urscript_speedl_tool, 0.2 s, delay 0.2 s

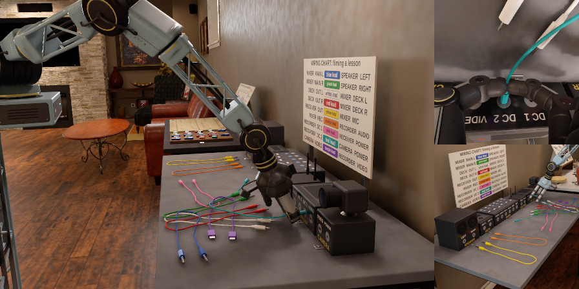R 197 439 1082, 39 91 17, -19 -10 98, 0, tips 0 -11 156, 30 117 164, 0 8 159, -30 117 164. Camera 469, -1 20 98, 100 3 0

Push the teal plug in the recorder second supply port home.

speedl(in_tool([-0.008, 0.002, -0.011, 0.00, 0.00, 0.00]), a=5)
rq_move(254)
set_thumb([0.000, 0.000, 0.000])
set_index([0.000, -0.023, 0.012])
set_middle([0.000, 0.000, 0.000])
set_ring([0.000, -0.023, 0.012])
